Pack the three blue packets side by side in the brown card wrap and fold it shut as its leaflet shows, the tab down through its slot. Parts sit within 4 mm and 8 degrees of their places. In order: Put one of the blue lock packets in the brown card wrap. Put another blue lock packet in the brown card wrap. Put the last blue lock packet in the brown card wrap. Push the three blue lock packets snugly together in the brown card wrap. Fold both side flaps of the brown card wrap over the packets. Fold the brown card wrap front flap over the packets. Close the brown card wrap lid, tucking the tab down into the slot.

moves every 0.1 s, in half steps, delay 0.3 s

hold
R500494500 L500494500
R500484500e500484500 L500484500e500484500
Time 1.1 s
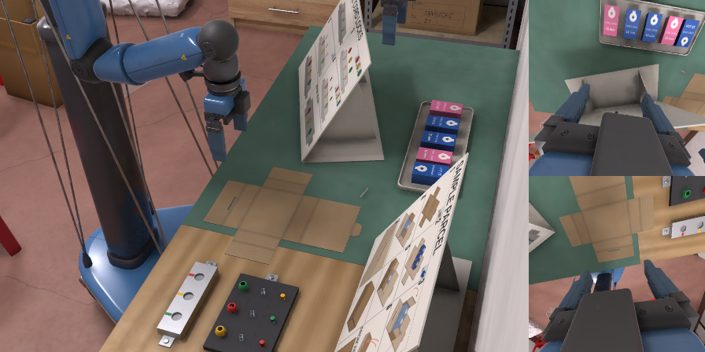C540 R470708519500600500462500407094e401674552 L562693598500600500463500407094e491653630

R500476500e499472502 L500474500e500472500
R499478502e497474500 L499478502e500474500
L499490502
hold
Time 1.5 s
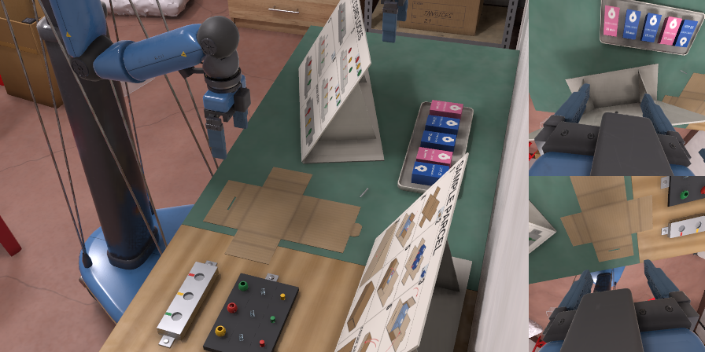C540 R470706519500600500462500407094e402673552 L563691597500600500462500407094e492652630

hold
hold
hold
B500500499
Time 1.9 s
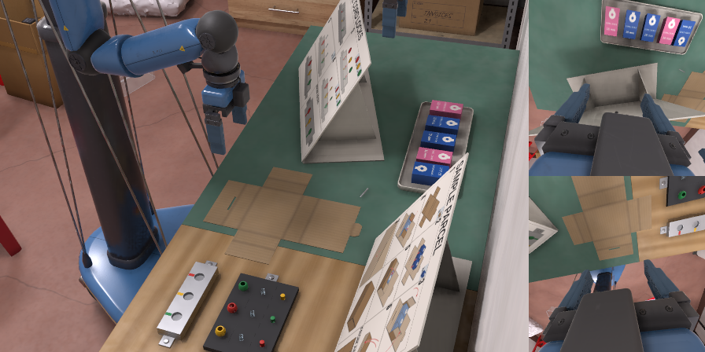C540 R470704520500600500462500407094e401669552 L562689598500600500462500407094e491649630

B502499492
B505497480
R500500497 L500500497 B509496468
B512494456
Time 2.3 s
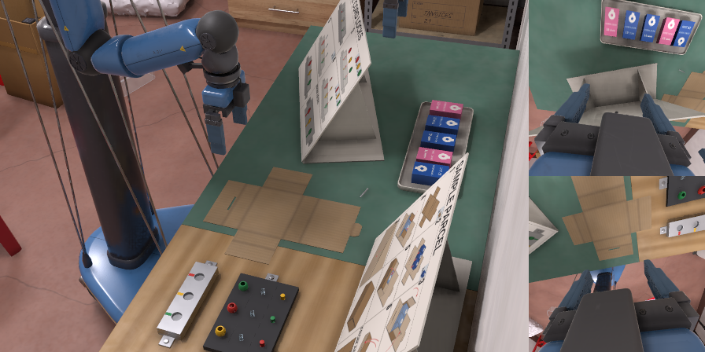C540 R470704519500600500462500407094e401669552 L562689597500600500462500407094e492649630

B515493445
B517491437
B519490431
B519490428
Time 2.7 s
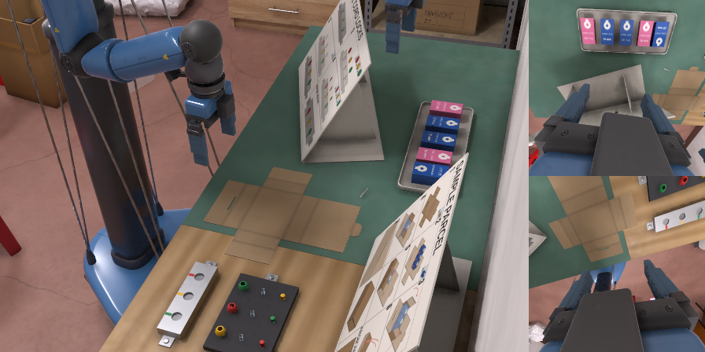C540 R462703509500600500452500412094e398669549 L563689575500600500452500412094e495649618

B519490427
B519490427
B518490431
B516492438
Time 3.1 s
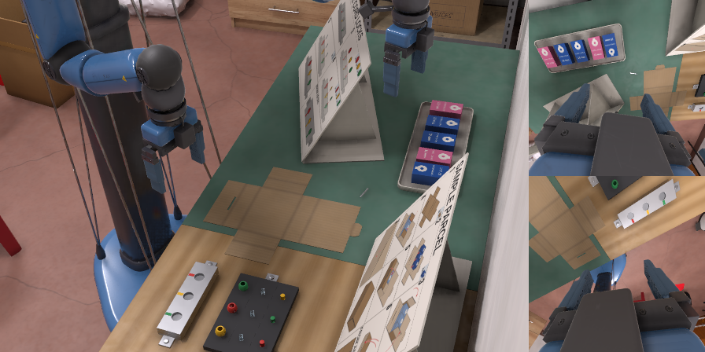C540 R444704490500600500434500425094e391669544 L557689533500600500434500425094e501649591

B515493446
B512494455
B509495467
B505498480
